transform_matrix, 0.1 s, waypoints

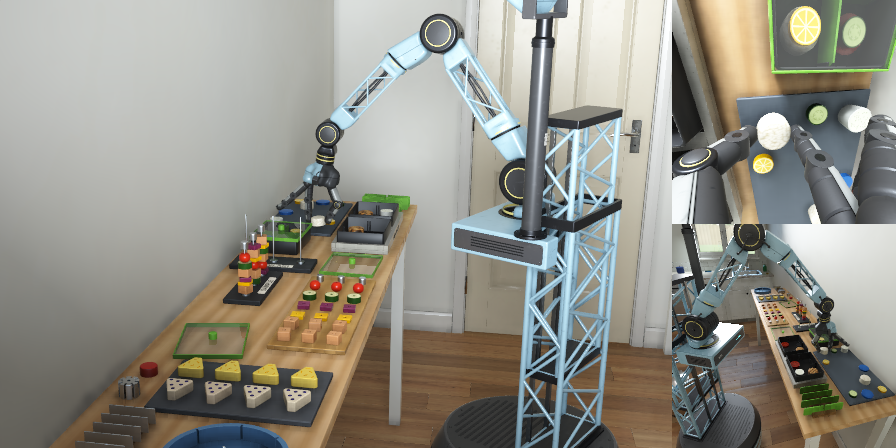R 705 212 942, 17 7 -98, 90 39 18, 40, tips 0 -46 176, 30 114 166, 0 17 190, -30 117 164. Base. Camera -1099 2315 1688, 61 -75 -27, -77 -63 0
matrix: -0.392 0.905 0.167 0.705 0.920 0.385 0.071 0.212 0.000 0.182 -0.983 0.942; gripper: 0.040; thumb: 0.000 -0.046 0.176; index: 0.030 0.114 0.166; middle: 0.000 0.017 0.190; ring: -0.030 0.117 0.164
base: 0.000 0.000 0.000

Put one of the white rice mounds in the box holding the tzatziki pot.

matrix: -0.381 0.911 0.157 0.705 0.925 0.374 0.074 0.213 0.008 0.173 -0.985 0.946; gripper: 0.026; thumb: 0.000 -0.043 0.175; index: 0.030 0.119 0.162; middle: 0.000 0.011 0.189; ring: -0.030 0.119 0.163
base: 0.000 0.000 0.001
